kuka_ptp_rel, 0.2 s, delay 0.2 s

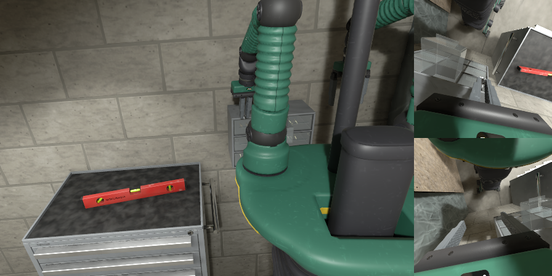R joints -20 -6 -6 116 0 70 7, 358 -126 399, 0 0 -100, -12 99 0, 96. L joints 17 -12 10 133 0 45 6, 373 245 350, 23 7 -97, -24 97 1, 12. Torso joints 885. Camera -645 286 769, 89 10 -45, 8 -99 -6

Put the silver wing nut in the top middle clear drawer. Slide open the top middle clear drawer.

L: PTP_REL {A1 -2.81, A2 2.51, A3 5.71, A4 -2.14, A5 -1.69, A6 -0.09, A7 7.14}
L: GRIP(0.2)
